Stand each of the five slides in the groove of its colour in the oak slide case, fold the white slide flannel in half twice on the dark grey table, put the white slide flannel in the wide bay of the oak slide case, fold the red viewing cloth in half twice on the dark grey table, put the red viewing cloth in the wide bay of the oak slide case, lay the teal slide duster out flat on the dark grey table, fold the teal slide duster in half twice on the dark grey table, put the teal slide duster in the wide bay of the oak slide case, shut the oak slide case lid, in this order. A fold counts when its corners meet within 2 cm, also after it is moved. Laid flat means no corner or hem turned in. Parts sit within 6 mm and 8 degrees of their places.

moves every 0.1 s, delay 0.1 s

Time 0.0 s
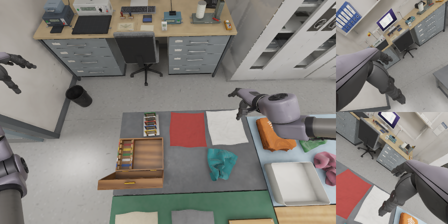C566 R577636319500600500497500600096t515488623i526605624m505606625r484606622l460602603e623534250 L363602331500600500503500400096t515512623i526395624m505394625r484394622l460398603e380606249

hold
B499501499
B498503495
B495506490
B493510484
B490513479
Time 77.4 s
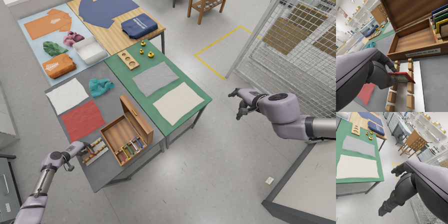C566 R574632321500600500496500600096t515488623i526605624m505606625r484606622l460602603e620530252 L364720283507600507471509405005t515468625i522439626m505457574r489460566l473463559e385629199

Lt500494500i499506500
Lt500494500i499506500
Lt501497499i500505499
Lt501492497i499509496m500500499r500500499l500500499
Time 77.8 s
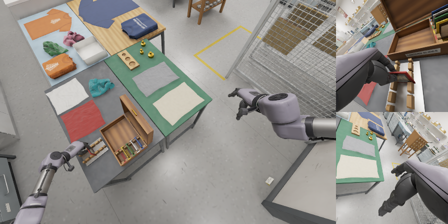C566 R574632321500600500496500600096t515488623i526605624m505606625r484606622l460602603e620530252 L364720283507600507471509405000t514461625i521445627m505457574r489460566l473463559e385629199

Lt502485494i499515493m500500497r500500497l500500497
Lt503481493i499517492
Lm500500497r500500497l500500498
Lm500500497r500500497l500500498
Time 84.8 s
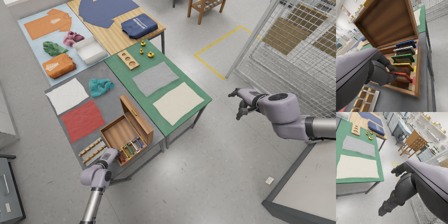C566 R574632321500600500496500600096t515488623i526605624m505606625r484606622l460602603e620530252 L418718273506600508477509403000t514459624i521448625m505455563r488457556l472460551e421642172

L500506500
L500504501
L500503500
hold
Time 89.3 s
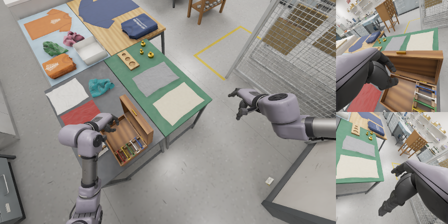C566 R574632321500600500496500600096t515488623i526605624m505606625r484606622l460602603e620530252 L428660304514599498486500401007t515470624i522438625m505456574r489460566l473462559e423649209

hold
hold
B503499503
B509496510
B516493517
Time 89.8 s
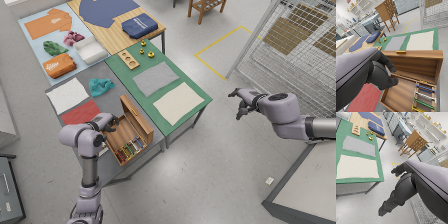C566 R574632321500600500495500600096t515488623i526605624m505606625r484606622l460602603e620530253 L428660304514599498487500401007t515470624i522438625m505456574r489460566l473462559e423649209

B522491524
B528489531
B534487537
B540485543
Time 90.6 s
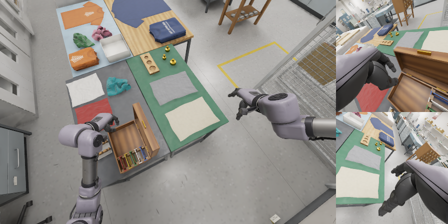C566 R577638322500600500494500600096t515488623i526605624m505606625r484606622l460602603e624535249 L431666303514599498488500401007t515470624i522438625m505456574r489460566l473462559e426655208

B561479565
L499500500 B563478568
B567477573
B567477572
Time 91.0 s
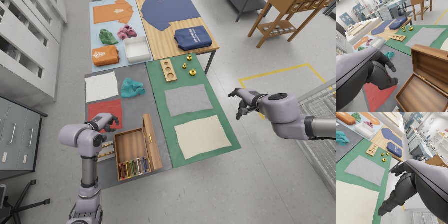C566 R574632325500600500493500600096t515488623i526605624m505606625r484606622l460602603e622530252 L428660304514599499489500401007t515470624i522438625m505456574r489460566l473462559e425650207

B569476573
B569476574
B568476574
B567477573
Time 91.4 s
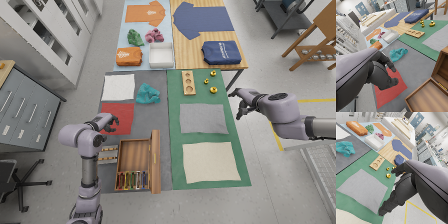C566 R575634322500600500494500600096t515488623i526605624m505606625r484606622l460602603e622532248 L429662302514599499488500401007t515470624i522438625m505456574r489460566l473462559e425652206

B566477572
B564478569
B560479565
B557479562
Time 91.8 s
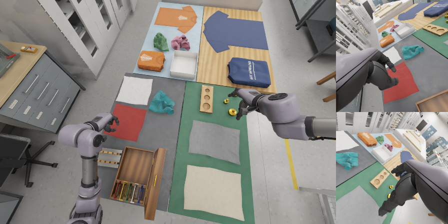C566 R574638319500600500494500600096t515488623i526605624m505606625r484606622l460602603e621535245 L429666299514599499488500401007t515470624i522438625m505456574r489460566l473462559e424655203

B554480558
B549482553
B545484549
B538486542
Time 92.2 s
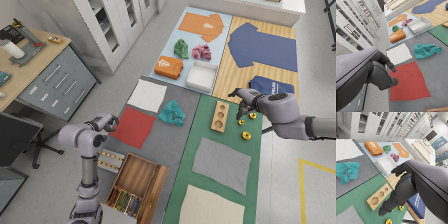C566 R576633316500600500496500600096t515488623i526605624m505606625r484606622l460602603e621531247 L430661300514599498486500401007t515470624i522438625m505456574r489460566l473462559e423650205

B534487537
B527489530
B521491523
B515494516
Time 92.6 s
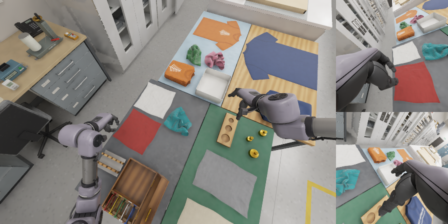C566 R576635318500600500497500600096t515488623i526605624m505606625r484606622l460602603e620533247 L429663303514599498485500401007t515470624i522438625m505456574r489460566l473462559e422652208

B509497509
B503498504
B502496505
B505490510
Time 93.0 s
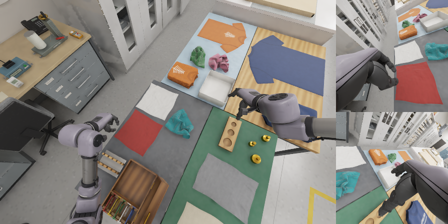C566 R578632317500600500497500600096t515488623i526605624m505606625r484606622l460602603e623530249 L431660301513599498485500401007t515470624i522438625m505456574r489460566l473462559e425649207

B509484517
B513478524
B516473530
B519467535
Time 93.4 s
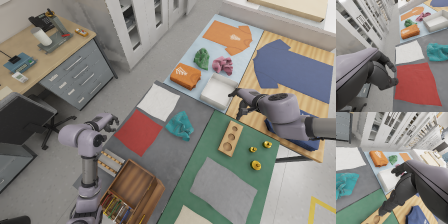C566 R573634316500600500496500600096t515488623i526605624m505606625r484606622l460602603e618532247 L426662299514599498486500401007t515470624i522438625m505456574r489460566l473462559e421651204

B522462540
B525458546
B527455550
B530451554
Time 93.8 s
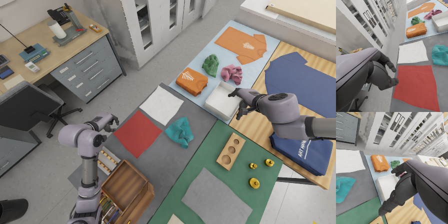C566 R574636321500600500494500600096t515488623i526605624m505606625r484606622l460602603e619534250 L428664302514599499488500401007t515470624i522438625m505456574r489460566l473462559e422654207

B533447559
B535444562
B536443564
B538440567
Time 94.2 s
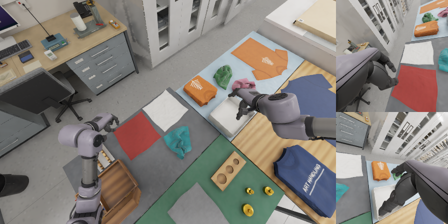C566 R578634322500600500494500600096t515488623i526605624m505606625r484606622l460602603e623531250 L432661302514599499488500401007t515470624i522438625m505456574r489460566l473462559e425651208

B537440566
B539438569
B539438569
B540437570
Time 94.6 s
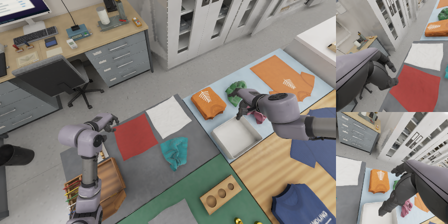C566 R578632317500600500493500600096t515488623i526605624m505606625r484606622l460602603e624529245 L433660295514599499489500401007t515470624i522438625m505456574r489460566l473462559e427649201

B539438569
B538440567
B537441566
B535444563
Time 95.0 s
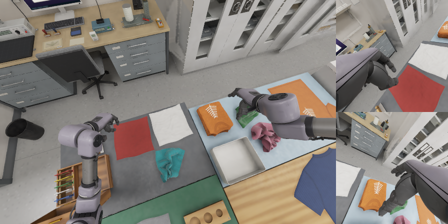C565 R576632323500600500495500600096t515488623i526605624m505606625r484606622l460602603e620530251 L430660305514599498487500401007t515470624i522438625m505456574r489460566l473462559e423650210

B533447559
B530450555
B528453551
B526457547
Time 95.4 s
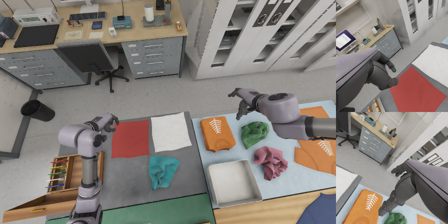C566 R578634320500600500495500600096t515488623i526605624m505606625r484606622l460602603e623532249 L432662301514599499488500401007t515470624i522438625m505456574r489460566l473462559e426651207

B523463541
B519467536
B515473530
B513478525
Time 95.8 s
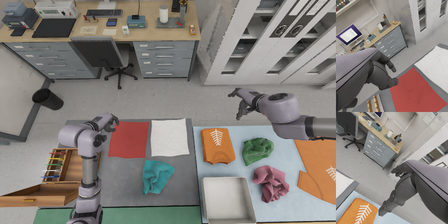C566 R576638321500600500494500600096t515488623i526605624m505606625r484606622l460602603e622535252 L430666302514599499488500401007t515470624i522438625m505456574r489460566l473462559e425655208

B510484518
B506489512
B502495505
hold
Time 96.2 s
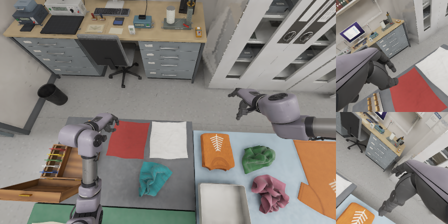C566 R578633313500600500497500600096t515488623i526605624m505606625r484606622l460602603e623531243 L432661297514599498485500401007t515470624i522438625m505456574r489460566l473462559e425650203

hold
hold
hold
B497500499
B486501497
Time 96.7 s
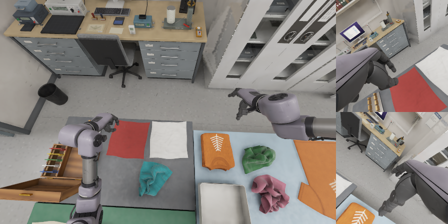C566 R578633312500600500497500600096t515488623i526605624m505606625r484606622l460602603e623531243 L432661297513599498485500401007t515470624i522438625m505456574r489460566l473462559e425650203

B471502493
B459502490
B456502489
B462502491
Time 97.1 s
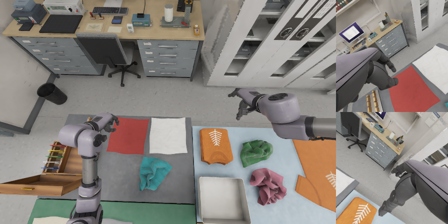C566 R581633315500600500497500600096t515488623i526605624m505606625r484606622l460602603e626530246 L435661300513599498485500401007t515470624i522438625m505456574r489460566l473462559e429650205

B476502494
hold
hold
hold
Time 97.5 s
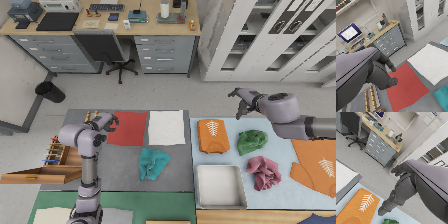C566 R582633319500600500495500600096t515488623i526605624m505606625r484606622l460602603e628531251 L436661301513599498487500401007t515470624i522438625m505456574r489460566l473462559e431650207

hold
hold
hold
hold
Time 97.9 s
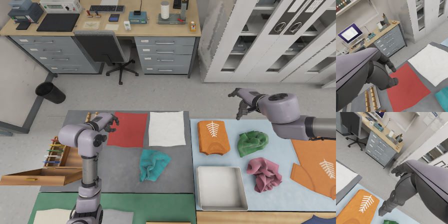C566 R582633319500600500495500600096t515488623i526605624m505606625r484606622l460602603e628531251 L436661301514599498487500401007t515470624i522438625m505456574r489460566l473462559e431651207

R501500500
R503499500501500500500
R504498500502500500500
R506498500502499500500
R508498501503499500500
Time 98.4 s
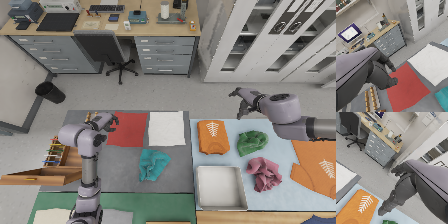C566 R583633319500600502495498600096t515488623i526605624m505606625r484606622l460602603e630532249 L436661301514599498487500401007t515470624i522438625m505456574r489460566l473462559e431651207

R510497501503499500500
R512497500504499500500
R513497500505499500500
R514498499505499500500
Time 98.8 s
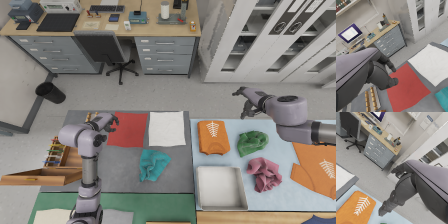C566 R587632319500600506494494600096t515488623i526605624m505606625r484606622l460602603e636538243 L436661301514599498487500401007t515470624i522438625m505456574r489460566l473462559e431651207

R515498499505499500500
R516499499506499499500
R517500499507500499500
R517501498507500499500
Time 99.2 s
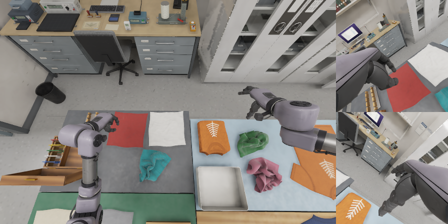C566 R594631319500599514492486599096t515488623i526605624m505606625r484606622l460602603e644550232 L436661301514599498487500401007t515470624i522438625m505456574r489460566l473462559e431651207

R516503498507500499500
R516504498507501498500
R515506497506501498500
R514508497506501499500
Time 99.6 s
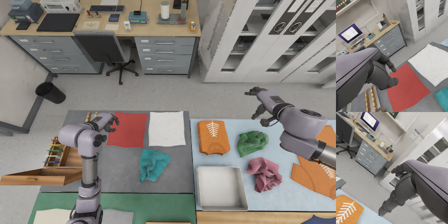C566 R601632319502597524492476597096t515488623i526605624m505606625r484606622l460602603e648568219 L436661301514599498487500401007t515470624i522438625m505456574r489460566l473462559e431651207

R511510497506502499500e491558472
R508512496506502498500e486557476
R506514496505502498500
R502515497504502499500
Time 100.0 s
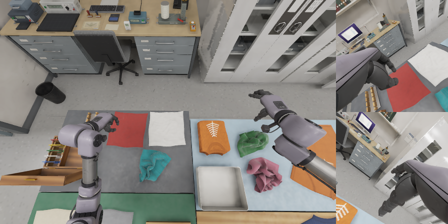C566 R606636318504594533494468594096t515488623i526605624m505606625r484606622l460602603e645592207 L436661301514599498487500401007t515470624i522438625m505456574r489460566l473462559e431650207

R498516498504501499500
R495518499503501499500
R493521500502502500500
R492524502500503501500
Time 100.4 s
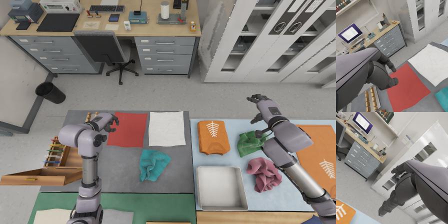C566 R606643317506592538495463593096t515488623i526605624m505606625r484606622l460602603e633617200 L436661301513599498487500401007t515470624i522438625m505456574r489460566l473462559e431651207

R490528504498503502500
R488535506495504504500
R484540507493504506500
R478543507492503507500
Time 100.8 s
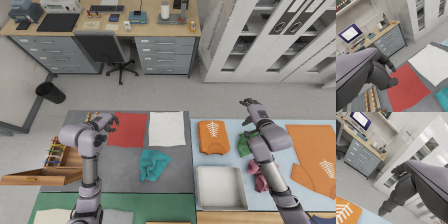C566 R601655319505594535501465594096t515488623i526605624m505606625r484606622l460602603e612637201 L436661301513599498487500401007t515470624i522438625m505456574r489460566l473462559e431651207

R472544508491501509500
R465543508490499510500
R459539508490498510500
R454534508491497510500
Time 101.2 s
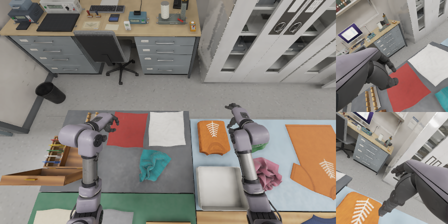C566 R589674322493597521506479598096t515488623i526605624m505606625r484606622l460602603e590649208 L436661301513599498487500401007t515470624i522438625m505456574r489460566l473462559e431651207

R451528507492495509500
R451522507493494509500
R453517506494494509500
R457513504495494507500
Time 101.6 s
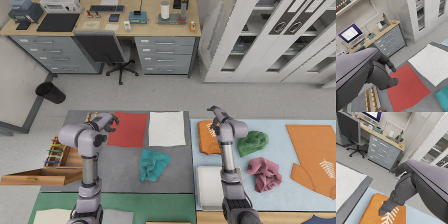C566 R567687324479597508501492600096t515488623i526605624m505606625r484606622l460602603e570652216 L436661301513599498487500401007t515470624i522438625m505456574r489460566l473462559e431651207

R460510503496495506500
R466506503497495506500
R474503502497496505500
R481502501498497503500
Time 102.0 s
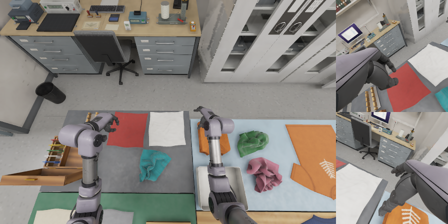C566 R549691325469595500493498600096t515488623i526605624m505606625r484606622l460602603e559652221 L436661301513599498487500401007t515470624i522438625m505456574r489460566l473462559e431651207

R489501501
R495500500500499501500
R499500500
hold
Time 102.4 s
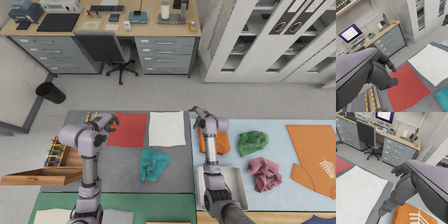C566 R543692325466594497490500600096t515488623i526605624m505606625r484606622l460602603e555651222 L436661301513599498487500401007t515470624i522438625m505456574r489460566l473462559e431651207

hold
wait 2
Rr501484501l501495502
Rr504456492l506472506
Rr505439464l512444490
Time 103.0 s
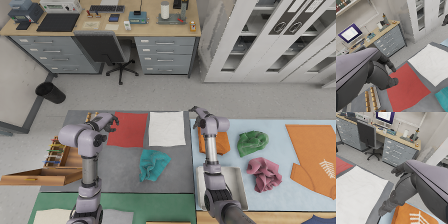C566 R543692325466594497490500599096t515488623i526605624m505606625r484602622l461600604e555651222 L436661301514599498487500401007t515470624i522438625m505456574r489460566l473462559e431651207

Rr503455448l511444461
Rl505470454
Rr500497482l501495472
Rr500499494l500500491
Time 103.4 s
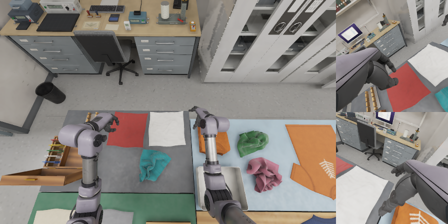C566 R543692325466594497490500599096t515488623i526605624m505606625r489540573l473536571e555651222 L436661301514599498487500401007t515470624i522438625m505456574r489460566l473462559e431651207

Rr500501496l500500496
Lt500502501i500495502m500501503
Lt500514502i502482503m500498518
Rl500500499 Lt500529502i503471502m500481539
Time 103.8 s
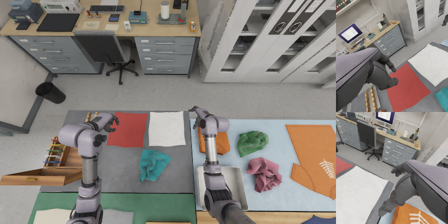C566 R543692325466594497490500599096t515488623i526605624m505606625r489540567l473537560e555651222 L436661301514599498487500401008t515470624i522437626m505456575r489460566l473462559e431651207

Lt500536498i503465497m500448544
Lt500528496i503475495m500446530
Lm500459509
Lm500482500
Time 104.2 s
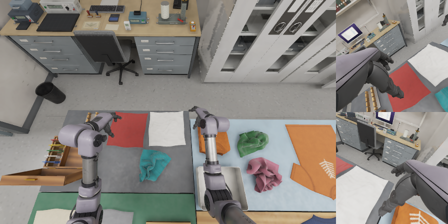C566 R543692325466594497490500599096t515488623i526605624m505606625r489540566l473537560e555651222 L436661301514599498487500401086t515506625i525399626m505412625r489460566l473462559e431651207

hold
hold
hold
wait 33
R498504501t500502501i500498501m500498500 L504507504t500493501i499508501m500503500
